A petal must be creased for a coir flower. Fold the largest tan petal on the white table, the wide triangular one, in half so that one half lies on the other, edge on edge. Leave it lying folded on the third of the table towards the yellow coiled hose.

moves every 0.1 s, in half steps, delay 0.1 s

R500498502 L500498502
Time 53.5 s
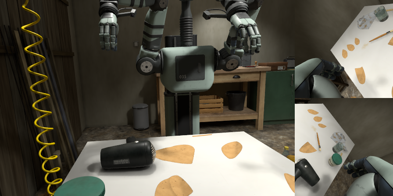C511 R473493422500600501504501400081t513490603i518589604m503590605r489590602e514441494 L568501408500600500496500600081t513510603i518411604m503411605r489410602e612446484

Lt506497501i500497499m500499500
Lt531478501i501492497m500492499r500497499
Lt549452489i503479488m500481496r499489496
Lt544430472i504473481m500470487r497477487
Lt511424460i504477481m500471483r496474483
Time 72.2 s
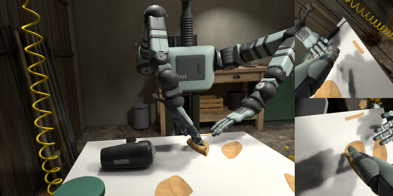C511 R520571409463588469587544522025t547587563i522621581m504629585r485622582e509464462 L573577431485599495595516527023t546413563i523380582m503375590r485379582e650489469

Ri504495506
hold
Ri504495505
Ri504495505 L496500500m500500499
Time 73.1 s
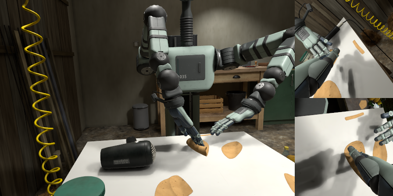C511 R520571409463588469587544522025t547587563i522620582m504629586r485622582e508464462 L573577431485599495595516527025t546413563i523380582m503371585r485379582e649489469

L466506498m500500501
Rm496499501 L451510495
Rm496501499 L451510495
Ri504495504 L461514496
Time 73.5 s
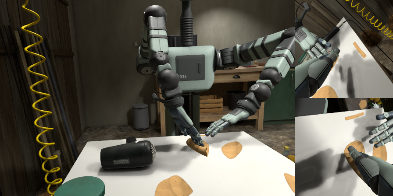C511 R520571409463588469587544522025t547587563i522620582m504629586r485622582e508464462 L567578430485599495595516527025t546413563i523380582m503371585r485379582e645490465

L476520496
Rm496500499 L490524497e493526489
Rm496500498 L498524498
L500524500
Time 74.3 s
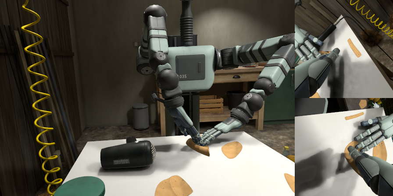C511 R519571409463588469587544521024t547587563i522619582m504629586r485622581e508464461 L562586429483598494595517527027t546413563i523379581m504368582r485377580e641497461

R492486505500506502500i505497504m496501496 Lm500504505r500502503
R488472505500510498500i505498503m496502495 Lm500505506
R488464505500514496500i504499502m499503494 Lm500506507
R491470507499518490500i501500501m503500500 Li499501501m499508508r499503504
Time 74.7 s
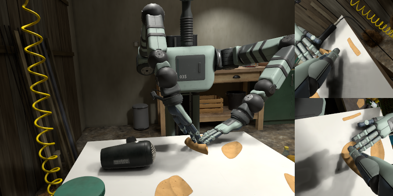C511 R518568410463588471589543518024t547587563i525618584m500629585r485622581e506462463 L561586429483598494595518527027t546413563i523379581m504367580r485376580e641497461

R493482509500524482500i499501499m503498503 Lm499509509r499504504
R493492509500528478500i496502497m503498504 Lm499509510
R493496507500530478500m501499503 Li500501501m499509510
R497498506502532476500m501500501 Lm500509510r500503504
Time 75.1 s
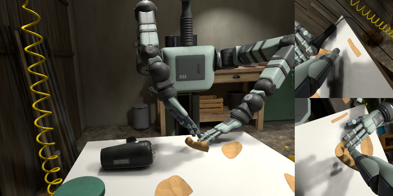C511 R517564411469592476594533502024t547587563i525617585m503629585r485622582e499458465 L561586429483598494595518527026t546413563i522380581m504369582r485378581e641497461

R501502506502532476500i499503497 Li500500501m500510511
R505506508500530476500m500501499 Lr501503504
R507510511500530478500m500501498 Lm500511512
R509512513502530478500i500502498m500502497 Li500500499r501502502
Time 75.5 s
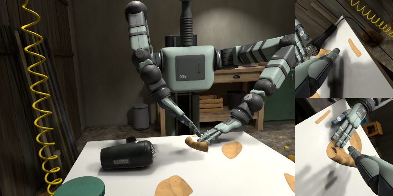C511 R517565413480597483597516481024t547587563i523619583m504627588r485622582e490459465 L561586429482598494594519527026t546413563i523379582m504369583r485378582e641497461

R512514515502530476500i500502497m500501498 Lm499512512
R513514513500532476500m500500499 Lr501502502
R515514512500532476500 Li499500500m499512512r501503502
R519514512500530476500i500501499m500500501 Li499499498m499512512
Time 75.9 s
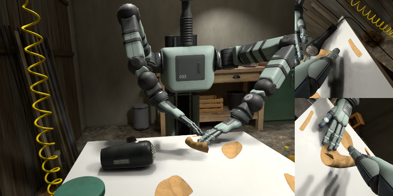C511 R520567415493599486591500459025t547587563i523620582m504629585r485622582e483461465 L561586429482598494594519527025t546413563i523381583m504370584r485379583e642497461

R521514510502530476500 Li499500500m499512512r501502501
R521514510502530478500 Li500497496m499513512
R523512508500530478500i500501498 Li500498496m499513513r501501502
R525512507500530478500m500501499 Li500499497r500500501
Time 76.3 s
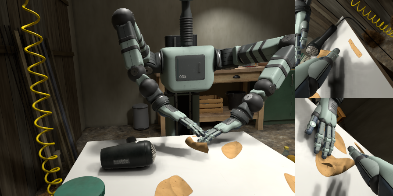C511 R525570417507599487578486439026t547587563i523621581m504630585r485622582e478465463 L561585429482598494594519527025t546413563i522381583m504370584r485380583e642497461

R527510505500530476500 Li500499497
R529510505500530476500i500501499 Li500499498m499514513
R528508503500532476500 Li500499498
R530508503502532478500 Li500499497r501500500
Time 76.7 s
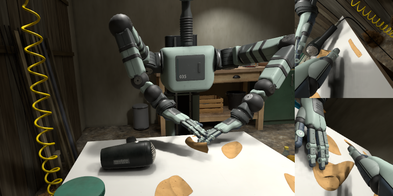C511 R531573418521596484559474424025t547587563i522620583m504630584r485622582e475471460 L561585429482598494594519527025t546413563i522381583m504370584r485380583e642497461

R530506501502530478500i500502498 Li500499497m499515513r500499499
R524504500500522482500 Li500499496
R512502501499512490500 Li500499495m499515514
Li500497493
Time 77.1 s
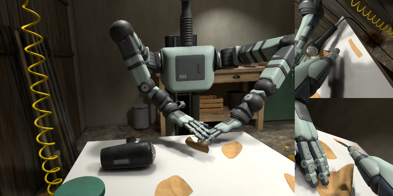C511 R537574418532593479538468413026t547587563i522621581m504630584r485622582e476477456 L561585429482598494594519527025t546413563i522380583m504371584r485379582e642497461

Li500499499
Li500500502
R500508500
R502524500 Li500502503m499516515
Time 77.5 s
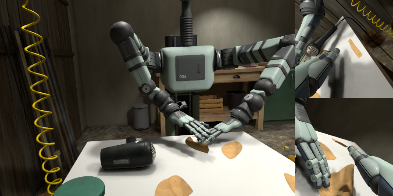C511 R537574418532592478536467413026t547587563i522621581m504630584r485622582e476478456 L561585429482598494594519527026t546413563i522379579m504370585r485379582e642497461

R502536500 Li500500501
R500538500
R498532498
R494524497 Lm500517515
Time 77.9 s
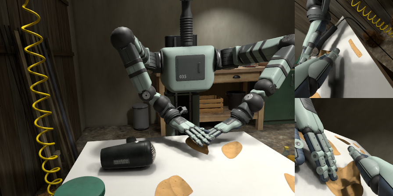C511 R538580418532592478536467413026t547587563i522621581m504630584r485622582e477484453 L561585429482598494594519527025t546413563i522379581m504370585r485379582e642497461

R490518497
R487516495
R487518495
R489518495m499498501
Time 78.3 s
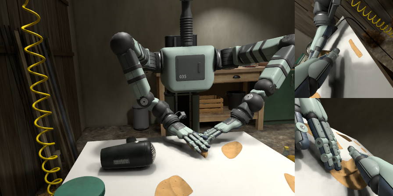C511 R536585417533592478536466413027t547587563i522621581m504631583r485622582e477489452 L561585429481598494594520527025t546413563i522379581m504371585r485379582e642497461

R492520497
R494524499m498496504
R494528499t499501499m499494507 Lm500517514
R494532501
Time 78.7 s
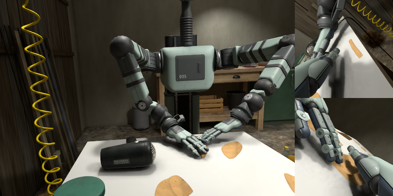C511 R535587416533591477536465413028t548587563i523622580m504633580r485622582e476492451 L561585429482598493594519527025t546413563i522379581m503371585r485379582e641497461

R494538501t498501499m498493509
R494544501i499499501m498492510
R494546503i498498501m497490512
Rt500500501i497497502m497489513 Lm502516514
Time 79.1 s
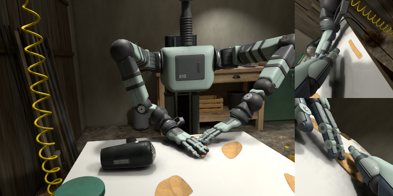C511 R535589416534590474535462414028t546588562i525623578m505634578r485622581e476495450 L561585429482598493594519527025t546413563i522379581m502371586r485379582e641497461

Ri496497503m496488514 L506516501
Ri496496503m496487515 Lm503516514
Ri496497502m495486516
Ri496498500m495484517r499499501
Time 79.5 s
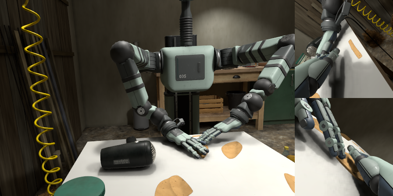C511 R535589416535590473535461415029t549587562i524622579m505633579r485622581e476497450 L561585429482598493594519527025t546413563i522379581m502371585r485379582e641497461

R494540505t496501500i496499499m495483518r499499502
Ri496499499m495482519 Lm503516514
Rt496501500i496498500m495481520
Rt499501500i497499500m494480520r499499501
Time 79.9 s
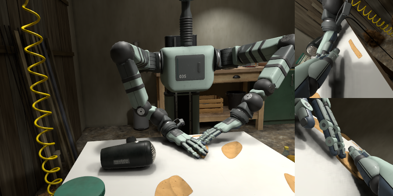C511 R535589415535590473535461415027t545588562i522622578m505633580r485623581e476497450 L561585429482598493594519527025t546413563i522379581m502371585r485378582e641497461

Rt501500500i498500500m494479521r499499501 Lm504516515
Rt502500500i498498503m494478521r499498502
R495530507i499501501m494477520
R495516507i500499502m495477520r499499500
R495500509i501498503 L504514504m504517514
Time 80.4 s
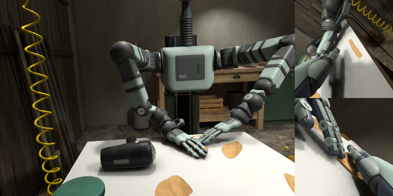C511 R535589415534590473535461415026t549587562i520621579m503629585r485621583e476497450 L561585429482598493594520528025t546413563i523379581m503371586r485378582e641497461

R497488506t497501501i502498503
R495478511i502500501
R492470517t498501500i501500501m498485511r500503496e488464515 Lm501517514
R490468523t501500500i501501500 L505514508
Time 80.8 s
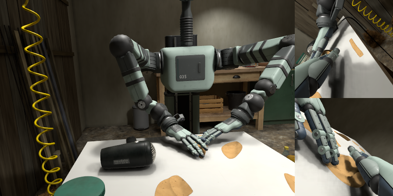C511 R534585416533591476536465413019t546587563i522620581m499618596r485619585e476490452 L561585429481598494594520527025t546413563i522379581m506372586r485378582e642497461

R489470527t501500500m502494504 Lm499516514
R490478523t499500500m503499501
Rt499500500m503505497 Lm498516514
Rt497501500m503507495 Lm498516514
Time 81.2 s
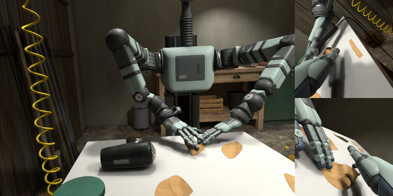C511 R532579420532592478536467413017t547587563i523621581m501612600r485620584e472484455 L561585429481598494594520527025t546413563i522379581m506372586r485378582e642497461

Rt496501500m502511491 Lm498516514
R500500502m502510491 Lm497516514
Rt501500501m501508492
Rt501500500i500498502m500507493e482510504
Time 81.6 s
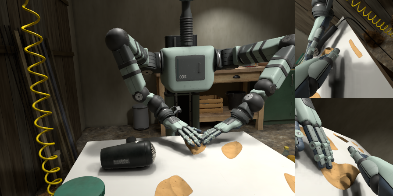C511 R532579421532592478536467413023t546587563i523621581m504623591r485620584e472484455 L561585429481598494594520527025t546413563i522379581m506371586r485378582e642497461

Re457524510 Lm497515514
R500500500i500500499e439536516
Rt499501499e434544521 L504514504m496516514
Re440546522
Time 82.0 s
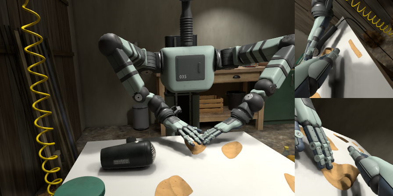C511 R532579421532592478536467413025t547587563i523619583m503629586r485620584e464488457 L561585429481598494594520527025t546413563i522379581m505371586r485378582e642497461

Re446548524
Re450552525
Rt501499500e453554527
Re464554526 Lm496515513
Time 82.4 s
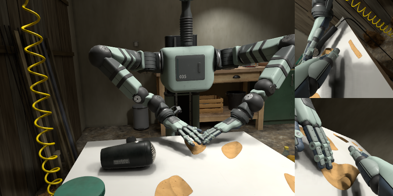C511 R532579421532592478536467413024t546588562i523620581m503629585r485620584e452498462 L561585429481598494594520527025t546413563i522379581m504372586r485378582e642497461

Re466550524
Re474550523
Re476550525
Rt499500500e482546522
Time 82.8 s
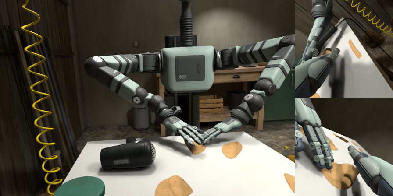C511 R532579421532592478536467413025t547587562i523620581m503629585r485620584e445509468 L561585429481598493594520526025t546413563i522379581m504371586r485378582e642498461

Re486544522
Rt499501500e488544521 Lm497515513
R500488504500502500500t499501500
R501472510500506500500
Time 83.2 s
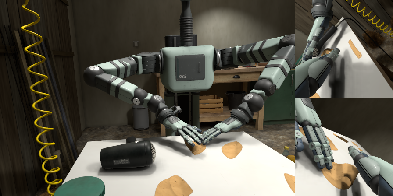C511 R532579421532592478535467412025t547587562i523620581m503629585r485620584e442518473 L561585429481598494594520526025t546413563i522379581m503371586r485378582e642497461

R504474520500516500500t500500501
R509490531500528500500t501500500e513514487 Lm497514513
R512500539500534500500
R510502541500534500500t501500500
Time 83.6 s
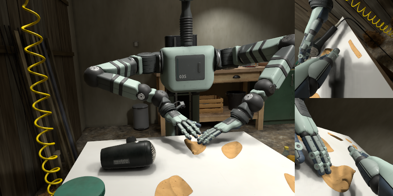C511 R533575425529592474522467408025t547587562i523620581m503629585r485620584e442519472 L561585429481598494594520527025t546413563i522379581m503371585r485378582e642497461

R510502537498532500500t499500500e527562493
R507504533498532500500e529588505
R500506522500522502500t498501500e521566508
R501500508500510500500t499500500e510524501 Lm498516514
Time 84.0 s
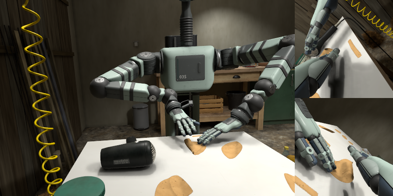C511 R535576433522592468501467406025t547587562i523620581m503629585r485620584e448531470 L561585429481598494594520527025t546413563i522379581m503371585r485378582e642497461

Rt501500500r500503497
Rt501500500r500502498
Rr500502498
R502514500r500501499
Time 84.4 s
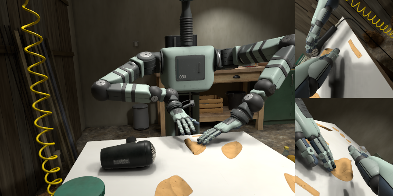C511 R535576433522592467499467406025t547587562i523620581m503629585r485622581e449534470 L561585429481598494594520527025t546413563i522379581m503371586r485378582e642497461

R502530500
R502536498
R496534498 Lm499515513
R492528501
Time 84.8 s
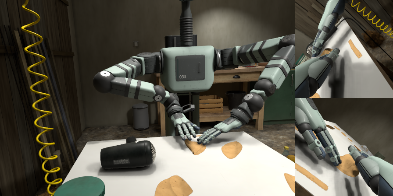C511 R535581433522592467499466406025t547587562i523620581m503629585r485623581e454524462 L561585429481598494594520527025t546413563i522379581m503371585r485378582e642497461

R490522501
R490522501
R492524499m498497504
R494526499m496495506
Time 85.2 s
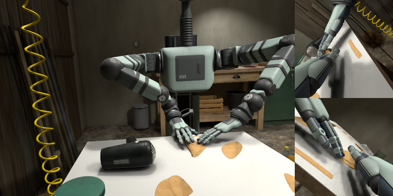C511 R534585433522592466499465406027t547587562i523620581m507633580r485623581e464511454 L561585429481598494594520527025t546413563i522379581m503371585r485378582e642497461

R494528497m495493509
R496530498m493491511
R496532498i499498502m492489513 Lm500516514
R496536500i498498503m491487515
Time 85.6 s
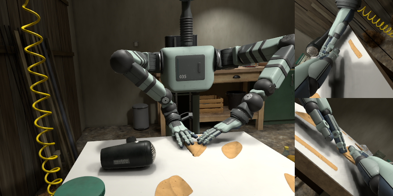C511 R533588432521591463500463407029t547587562i524622579m509636576r485623581e475504450 L561585429482598494594519527025t546413563i522379581m502371585r485378582e641497461

R498540500i498497505m490487516 Lm501516514
R498536502m489486517r500499502
R496532502i498494507m489484519r500498502
Ri498494508m489482520
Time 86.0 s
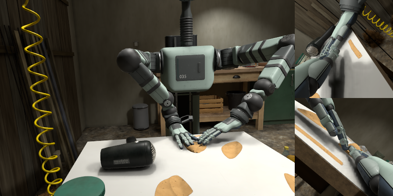C511 R533590432521589461500460408031t547587562i524625575m508636575r485625578e482504448 L561585429482598493594519527025t546413563i522379581m502371585r485378582e641497461

Ri497493509m488481521 Lm502516514
Ri497492509m488480522r500496505
Ri497491510m488478523r499495505 Lm502517515
Rm489476523
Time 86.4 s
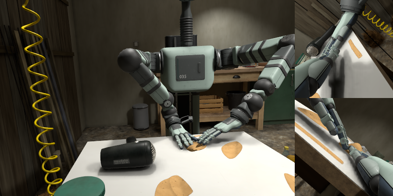C511 R533591432521589460500459409029t547588562i523623579m505634578r486625578e483504448 L561585429482598493594519527025t546413563i522379581m503371585r485378582e641497461

Ri497492509m489474524r499495505
Rm489473524r499494507 Lm502517515
Ri498492508m490472524r499494508 Lm503517515
Rm490472523 Li500501500
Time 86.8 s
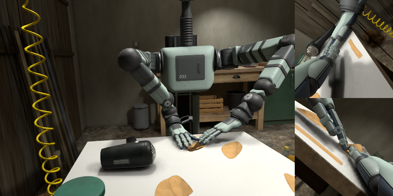C511 R533590431521589459500459409026t547588562i522621582m504632582r485623579e483504448 L561585429482598493594519527025t546413563i523379581m503371585r485378581e641497461

Rr500494507
Rm491473521
R499518508
R499500508m491472521r499493507 Lr499501501
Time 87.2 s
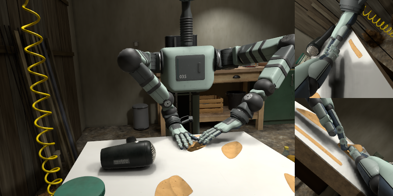C511 R533590431521589459500458409025t547588562i522619583m503630584r485623581e482504448 L561585429482598493594519527025t546413563i523380581m503371585r486378581e641497461

R501482506i499495505m492473520
R502468504i500498502 Lm502518515
R500462500i501504497m497480514r500501499 Li499500501
R500464498i501506494m501484510r501504496
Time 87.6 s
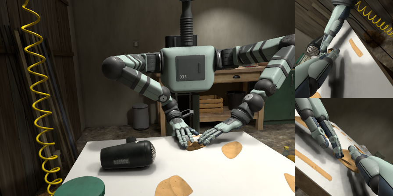C511 R534584431521591465499464407015t547587562i521614588m495615598r484616587e466510453 L561585429481598494594520527025t546413563i523380581m505371586r485378582e642497461

R504464496506498497500i501505495m502492505r501505495 Li500499500
R503464490502498500500i501501498m503499500
R504466479i501500500m504504497r500502498 Lm501516514
R503472470500500504500m505515490e496620577 Lm500516514
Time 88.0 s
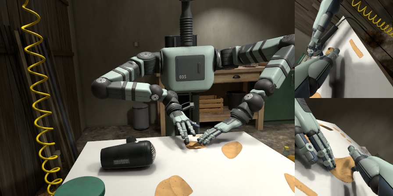C511 R534577430522592467500466406012t547587562i522619584m497606603r485621582e450531468 L561585429481598493594520527025t546413563i522379581m505372586r485379582e642497461

R502486462501500506500i500499500m506517488e514592555
R500496464499500506500m505514490e520550522 Lm500516514
R502498476m503509492e512516501
R501498492i500504495m501506493
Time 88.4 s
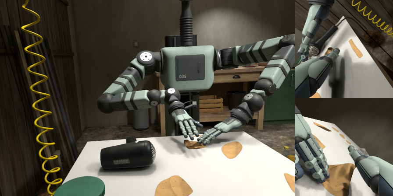C511 R535575423518593467501467406020t547587562i522616587m503624591r485622582e452550479 L561585429481598493594520527025t546413563i522379581m504371586r485379582e642497461

R500498500 Lm500516514
hold
R500504500
R500520498
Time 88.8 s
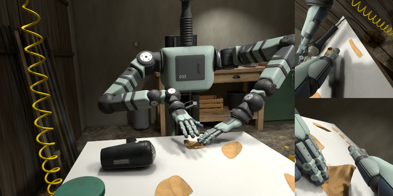C511 R535575422518593467501466406023t547588562i522618585m504628586r485622582e453551479 L561585429481598493594520527025t546413563i523379581m504371586r485379582e642497461

R498534496
R493536495 Lm500516514
R493532495
R498530496502500500500
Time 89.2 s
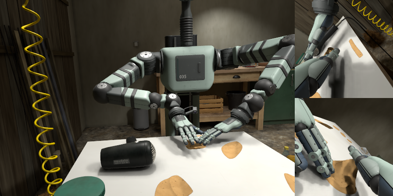C511 R534581421518593467501466406023t547588562i522618585m504628585r485622582e450537471 L561585429481598493594520527025t546413563i523379581m504371586r485379582e642497461

R500528496 Lm499515514
R500528496
R498526496i501503496
R498524498i501503495
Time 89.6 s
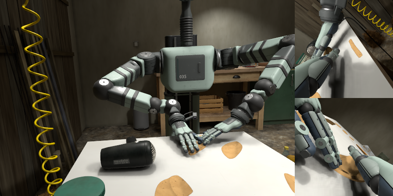C511 R534586420518593467501467406023t547588562i522618585m504629585r485622582e452532467 L561585429481598493594520527025t546413563i523379581m504371586r485379582e642497461

R498524500i500503495m500500501
R498528502i499501497
R500532502i499501497
R500538502i499501496m499496506
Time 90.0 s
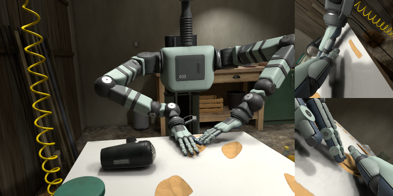C511 R534589419519592466501465406027t547588562i524620582m504633581r485623580e454529464 L561585429481598493594520527025t546413563i523379581m503371586r485379582e642497461

R500540502i498501496m499494507 Lm501515513
R500538504506500501500i498500496m499492510r499497503
Ri497500498r498497504 Lm503515513
Ri497499500m498490512
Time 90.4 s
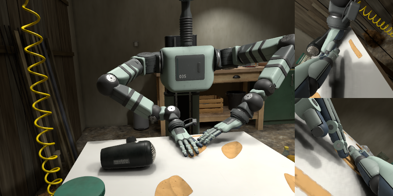C511 R534591419519591463500462408028t547587562i524622576m505634579r486625577e458527461 L561585429482598493594520528025t546413563i523379581m501371586r485379582e642497461

Ri497499502m498489513 Lm504515513
Rt499500501m497488514r498495506
Ri498498504m497487515r497494507 Lm504515513
Rm497486515r497494508 Lm505515513
Rt500499500i499497504m497486515r498493508
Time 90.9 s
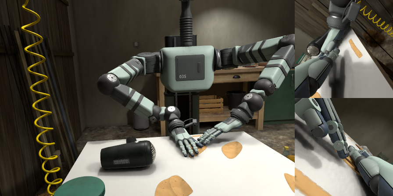C511 R534591418519591462500461408028t547587563i522622577m505632581r486625578e459527460 L561585429482598493594520528025t546413563i523379581m502371586r485379582e642497461

Ri499497505m497485516r498492509
Rt499500500m497484516r498491509 Lm505515513
Ri500496506
Rt499501500i500496506m497483516 Lm506515513
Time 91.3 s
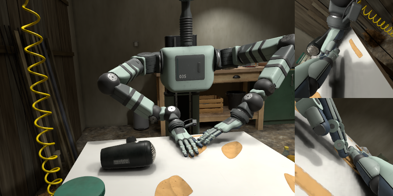C511 R533590418517591462502461408028t546587563i521622579m504632582r485624579e459526459 L561585429482598493594519528025t546413563i523379581m502371586r485379582e642497461

Rt500501500m497483517r498492509
Ri500495506m497482517
Ri501495506r499491509
R503530512t501500500m498481518r499491510
R503516514t499500500i501494506m498480518r499490510
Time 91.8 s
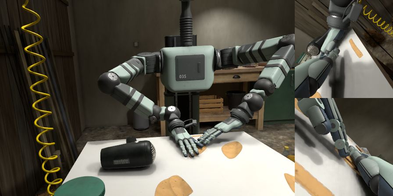C511 R533590418516591461503460408027t547587563i521622580m503631583r484623580e460525459 L561585429482598493594519528025t546413563i523379581m503371586r485379582e641497461

R503496514 Lm506515513
R505476512i501495505m498481516r500492508
R501464512t499500500i501500500r501494506
R495456511i500503497m500490507r501501499 Lm503515513
